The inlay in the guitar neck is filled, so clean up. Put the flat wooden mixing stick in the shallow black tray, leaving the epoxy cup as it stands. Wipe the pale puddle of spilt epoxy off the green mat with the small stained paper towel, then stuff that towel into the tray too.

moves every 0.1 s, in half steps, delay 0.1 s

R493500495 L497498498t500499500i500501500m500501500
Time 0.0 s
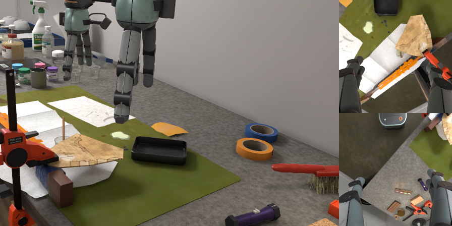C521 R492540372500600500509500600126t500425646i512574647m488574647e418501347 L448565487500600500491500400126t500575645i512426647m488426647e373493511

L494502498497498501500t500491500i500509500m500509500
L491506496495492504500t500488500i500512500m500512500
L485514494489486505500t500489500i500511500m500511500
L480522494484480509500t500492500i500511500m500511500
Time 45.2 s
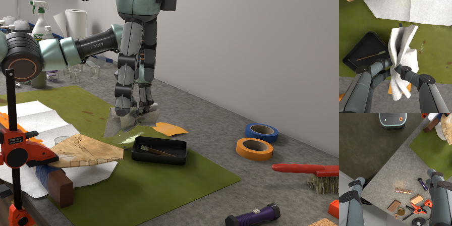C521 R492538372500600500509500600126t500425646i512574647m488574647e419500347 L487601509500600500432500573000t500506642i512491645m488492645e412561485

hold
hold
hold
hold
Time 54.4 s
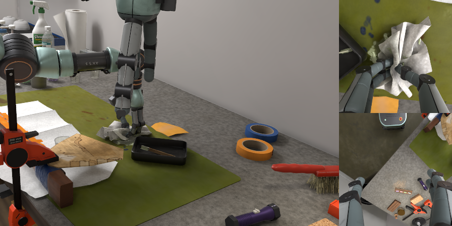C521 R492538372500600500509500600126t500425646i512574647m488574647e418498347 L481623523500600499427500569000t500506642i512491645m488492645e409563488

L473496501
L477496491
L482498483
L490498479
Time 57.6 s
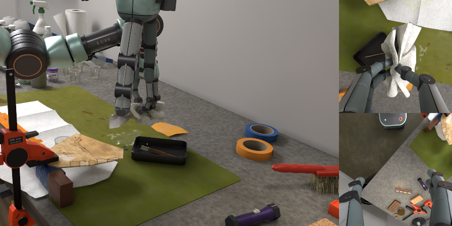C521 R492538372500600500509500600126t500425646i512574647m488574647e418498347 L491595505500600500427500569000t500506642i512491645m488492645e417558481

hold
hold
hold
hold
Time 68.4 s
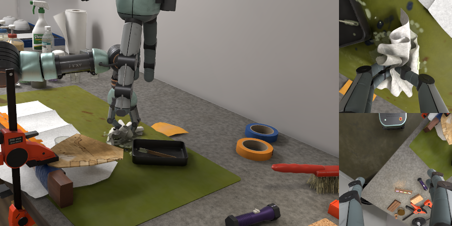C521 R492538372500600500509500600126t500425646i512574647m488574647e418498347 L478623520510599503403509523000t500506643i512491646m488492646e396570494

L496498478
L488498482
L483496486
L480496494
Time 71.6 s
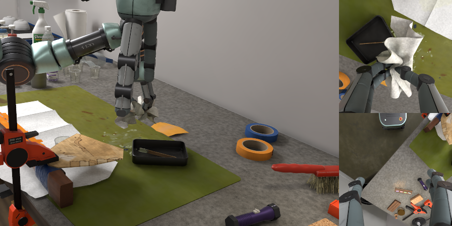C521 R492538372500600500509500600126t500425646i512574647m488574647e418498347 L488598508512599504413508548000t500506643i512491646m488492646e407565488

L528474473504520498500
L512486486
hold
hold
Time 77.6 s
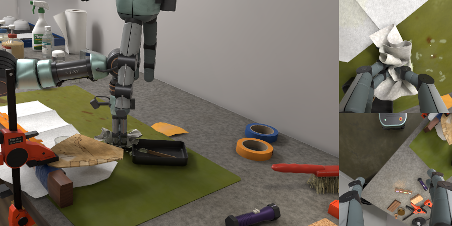C521 R492538372500600500509500600126t500425646i512574647m488574647e418498347 L476623506506600500495500600000t500505643i512491645m488492645e395575490

L487496513
L490496515
L498498513
L504498512
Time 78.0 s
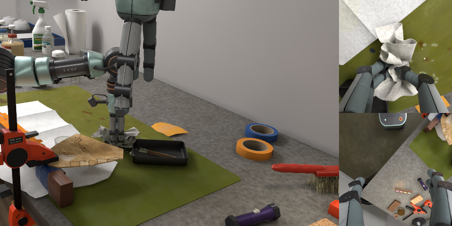C521 R492538372500600500509500600126t500425646i512574647m488574647e418498347 L474623508506600500496500600000t500505643i512491645m488492645e393574492

L508496510
L507498512
L503496514
L495498514
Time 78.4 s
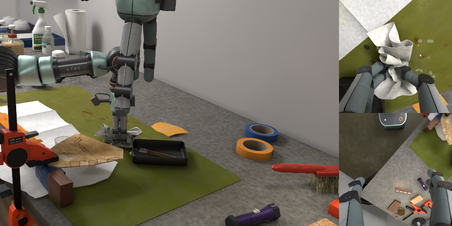C521 R492538372500600500509500600126t500425646i512574647m488574647e418498347 L476623511506600500496501600000t500505643i512491645m488492645e395573492

L490496515
L485498514
L485496514
L489498512
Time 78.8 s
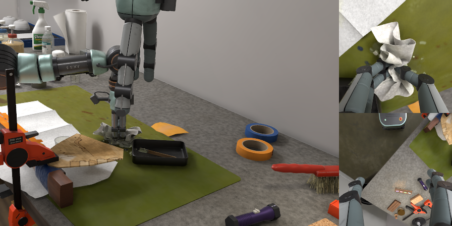C521 R492538372500600500509500600126t500425646i512574647m488574647e418498347 L475623514506600500496500600000t500505643i512491645m488492645e394571494

L498498513
L505498513
L510498514
L508498513
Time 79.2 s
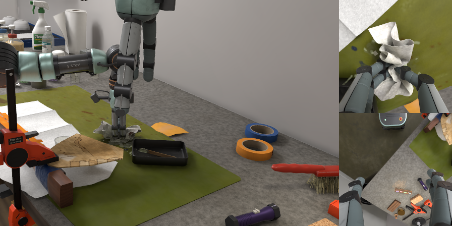C521 R492538372500600500509500600126t500425646i512574647m488574647e418498347 L475623517506600500495500600000t500505643i512491645m488492645e395570494

L504498512
L498496513
L493496517
L490498518
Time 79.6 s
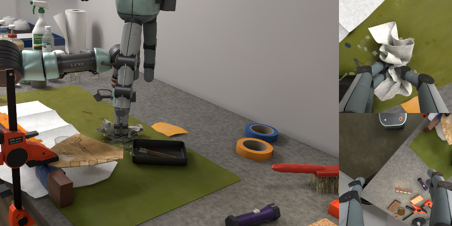C521 R492538372500600500509500600126t500425646i512574647m488574647e418498347 L476623521506600500495500600000t500505643i512491645m488492645e397569494

L494496515
L498496513504498498500
L505496511505498496500
L510496510505500493500
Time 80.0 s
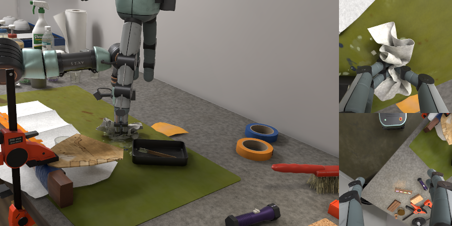C521 R492538372500600500509500600126t500425646i512574647m488574647e418498347 L476623524506600501495500600000t500505643i512491645m488492645e397568495

L513496509503500492500
L512496511505500493500
L509496511
L504496512502500497500
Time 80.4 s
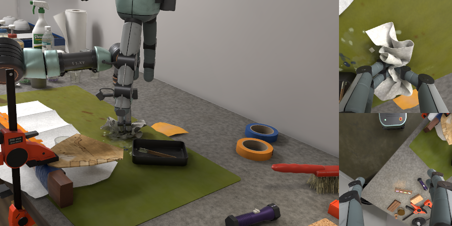C521 R492538372500600500509500600126t500425646i512574647m488574647e418498347 L479623527511599504495497600000t500505643i512491645m488492645e398567494

L499496516
L496492519
L500482522
L501476520
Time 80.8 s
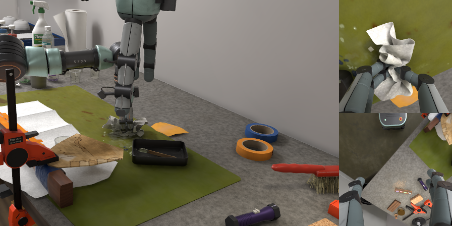C521 R492538372500600500509500600126t500425646i512574647m488574647e418498347 L479622531512599504495497600000t500505643i512491645m488492645e399566494

L499480512
hold
hold
hold
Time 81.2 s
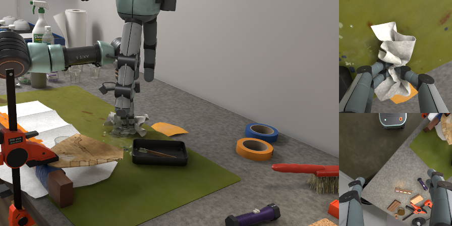C521 R492538372500600500509500600126t500425646i512574647m488574647e418498347 L480620533511599504495496600000t500505643i512491645m488492645e401563495

hold
hold
L500494507
L500492514
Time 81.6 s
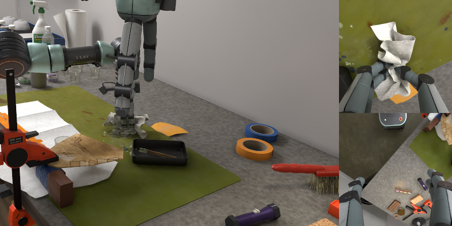C521 R492538372500600500509500600126t500425646i512574647m488574647e418498347 L480620533511599504495496600000t500505643i512491645m488492645e401563495

L499502516
L495514514
L494518508
L495510504
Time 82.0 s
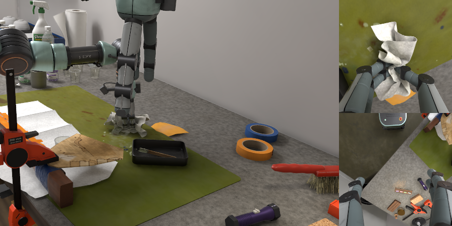C521 R492538372500600500509500600126t500425646i512574647m488574647e418498347 L480622537511599504495497600000t500505643i512491645m488492645e404561494

L494504498
L493498495
L493496493
hold
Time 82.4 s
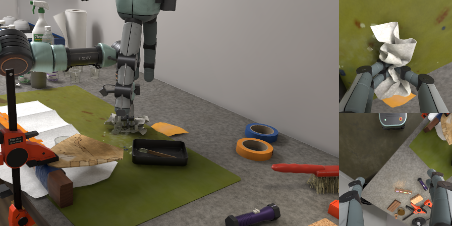C521 R492538372500600500509500600126t500425646i512574647m488574647e418498347 L480623537511599504495496600000t500505643i512491645m488492645e404562494

L497498493
L499496494
L502496494
L502496497
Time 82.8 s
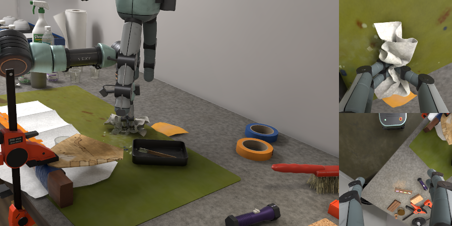C521 R492538373500600500509500600126t500425646i512574647m488574647e418498347 L480623536512599504495496600000t500505643i512491645m488492645e403562494

L501498498
L499496502
L498496503
L498496503
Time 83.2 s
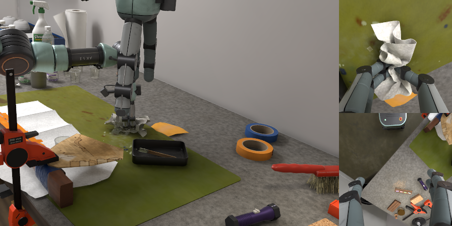C521 R492538372500600500509500600126t500425646i512574647m488574647e418498347 L481623536511599504495497600000t500505643i512491645m488492645e405561493

L494494501
L493486500
L493470500
L493452500
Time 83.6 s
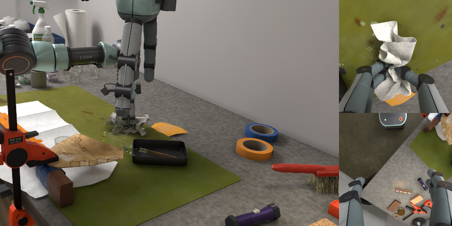C521 R492538372500600500509500600126t500425646i512574647m488574647e418498347 L480622537512599504495497600000t500505643i512491645m488492645e405561494

L494440498
L496436495
L501438491
L506442485498500499500
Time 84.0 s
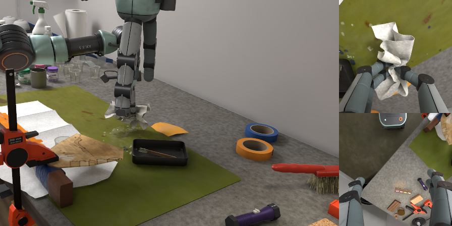C521 R492538373500600500509500600126t500425646i512574647m488574647e418498347 L480610537512599504495496600000t500505643i512491645m488492645e403559496

L516454462498500496500
L528464442497500493500
L536474426496502492500
L541476419494500491500
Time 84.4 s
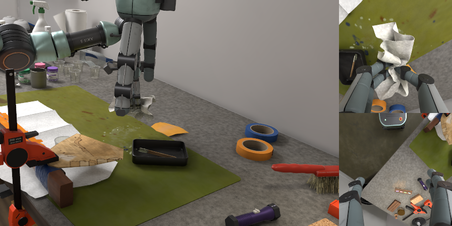C521 R492538373500600500509500600126t500425646i512574647m488574647e418498347 L485602529515599503495498600000t500505643i512491645m488492645e404559496

L542478417494500491500
L544478418495500489500
L544478418495500489500
L543478416494500491500
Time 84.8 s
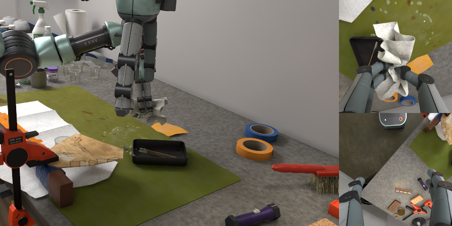C521 R492538372500600500509500600126t500425646i512574647m488574647e418498347 L494598513521598499495502600000t500505643i512491645m488492645e408562490

L542478417494500491500
L540478421494500491500
L530482438496500492500
L519486458497500493500
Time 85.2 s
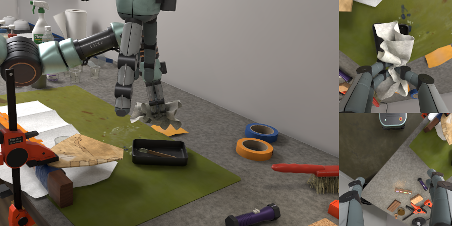C521 R492538372500600500509500600126t500425646i512574647m488574647e418498347 L502595498526596496495506600000t500505643i512491645m488492645e413563482

L509492477
hold
hold
hold
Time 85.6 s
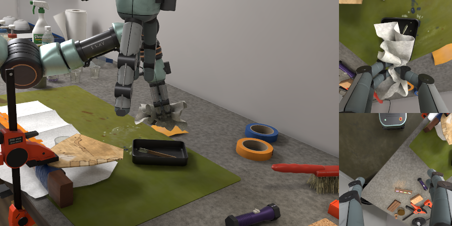C521 R492538373500600500509500600126t500425646i512574647m488574647e418498347 L506593492529596495495507600000t500505643i512491645m488492645e415564479

hold
hold
hold
hold
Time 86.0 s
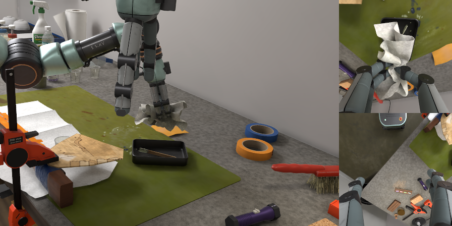C521 R492538372500600500509500600126t500425646i512574647m488574647e418498347 L506593493529596495495507600000t500505643i512491645m488492645e415564479

hold
hold
hold
hold
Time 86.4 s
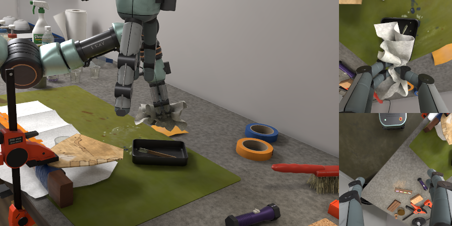C521 R492538372500600500509500600126t500425646i512574647m488574647e418498347 L506593493529596495495507600000t500505643i512491645m488492645e415564479

hold
hold
hold
hold
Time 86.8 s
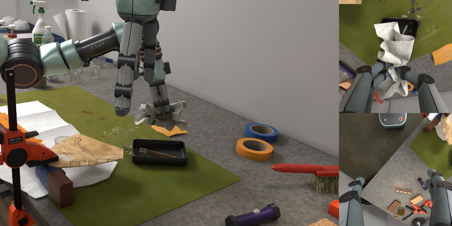C521 R492538372500600500509500600126t500425646i512574647m488574647e418498347 L506593493529596495495507600000t500505643i512491645m488492645e415564479

hold
hold
hold
hold
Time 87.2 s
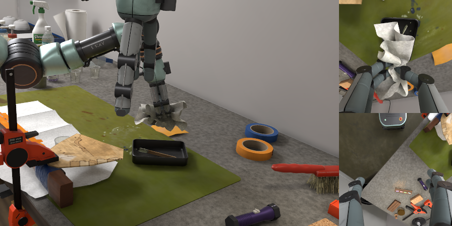C521 R492538372500600500509500600126t500425646i512574647m488574647e418498347 L506593493529596495495507600000t500505643i512491645m488492645e415564479

hold
hold
hold
hold
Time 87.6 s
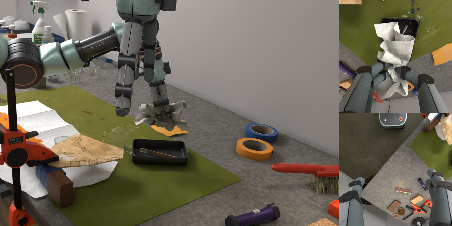C521 R492538372500600500509500600126t500425646i512574647m488574647e418498347 L506593493529596495495507600000t500505643i512491645m488492645e415564479

hold
hold
hold
hold
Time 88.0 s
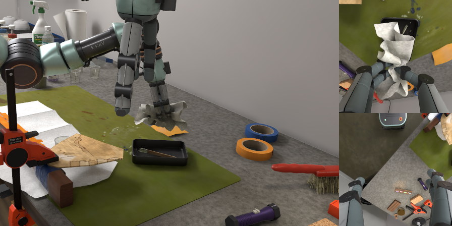C521 R492538372500600500509500600126t500425646i512574647m488574647e418498347 L506593493529596495495507600000t500505643i512491645m488492645e415564479

hold
hold
hold
hold
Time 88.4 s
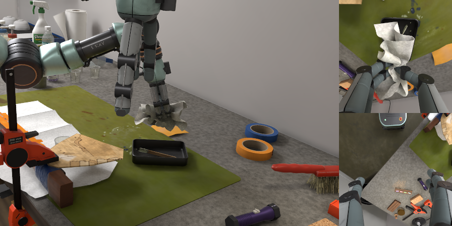C521 R492538372500600500509500600126t500425646i512574647m488574647e418498347 L506593493529596495495507600000t500505643i512491645m488492645e415564479

L490502510501500498500
L484506528502500497500
L471512553503500492500
L463516572504500491500
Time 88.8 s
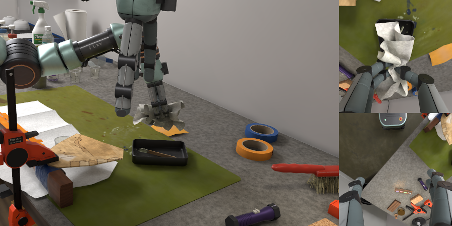C521 R492538372500600500509500600126t500425646i512574647m488574647e418498347 L504594496530595495495506600000t500505643i512491645m488492645e413564481

L454522585504500491500
L452524591505500489500
L452524591505500489500
L455524590505500489500
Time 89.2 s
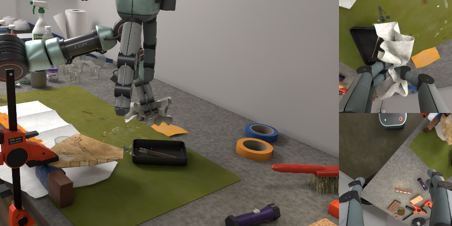C521 R492538373500600500509500600126t500425646i512574647m488574647e418498347 L497599512536593498495504600000t500505643i512491645m488492645e401565494

L456524586505500489500
L459526581505500489500
L465534566504498491500
L473542547502498494500
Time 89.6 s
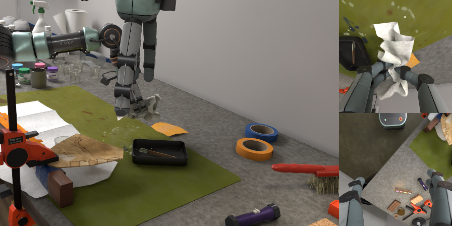C521 R492538372500600500509500600126t500425646i512574647m488574647e418498347 L488605532544590501495501600000t500505643i512491645m488492645e388561505

L483552525
L492552512
L497546505
L498530503
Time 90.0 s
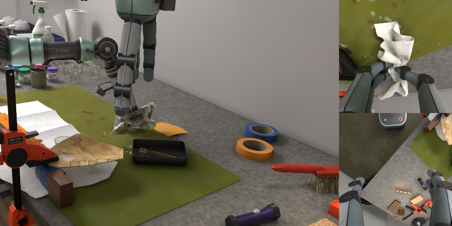C521 R492538372500600500509500600126t500425646i512574647m488574647e418498347 L485616537545589502495500600000t500505643i512491645m488492645e385562505

L498514503
L501504503
L503496502
L504494501
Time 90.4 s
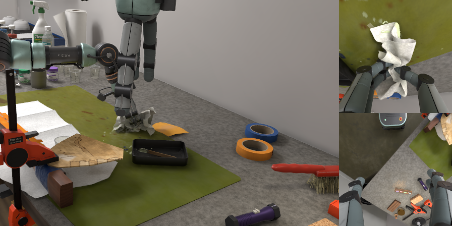C521 R492538372500600500509500600126t500425646i512574647m488574647e418498347 L486619539545589502495500600000t500505643i512491645m488492645e386564504

hold
L501496496
L502496494
L501496491
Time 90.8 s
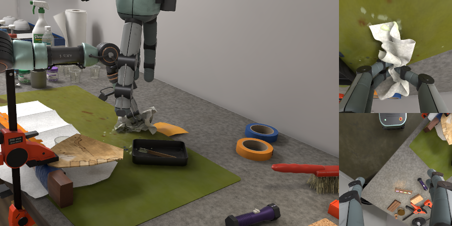C521 R492538372500600500509500600126t500425646i512574647m488574647e418498347 L487619539545589502495500600000t500505643i512491645m488492645e388564503

L500498493
L500498493
L502496494
L502496494
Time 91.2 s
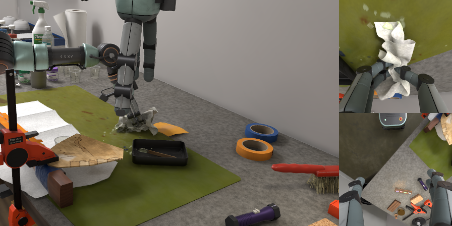C521 R492538372500600500509500600126t500425646i512574647m488574647e418498347 L488619538545589502495500600000t500505643i512491645m488492645e389565502

L502496497
L502496501
L502496501
L502496501
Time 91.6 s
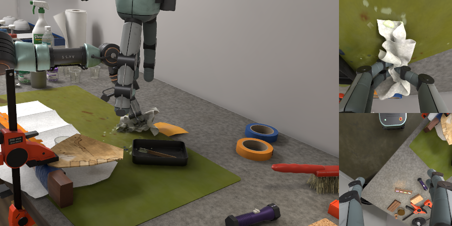C521 R492538372500600500509500600126t500425646i512574647m488574647e418498347 L489619538545589502495500600000t500505643i512491645m488492645e390565501

L503496502
L503496502
L503498499
L503496495
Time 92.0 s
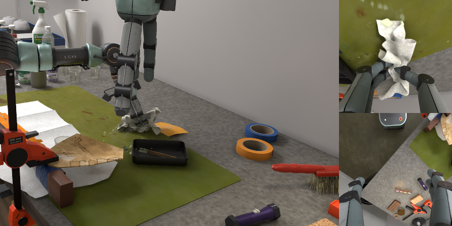C521 R492538372500600500509500600126t500425646i512574647m488574647e418498347 L490619539545589502495500600000t500505643i512491645m488492645e392564500

L502496494
L502494494
L502490494
L502480494
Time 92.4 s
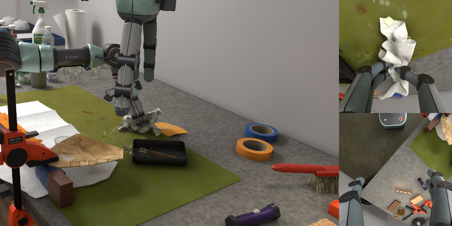C521 R492538372500600500509500600126t500425646i512574647m488574647e418498347 L491619538545589502495500600000t500505643i512491645m488492645e393564500

L499462494
L499442494
L500430490
L504430481
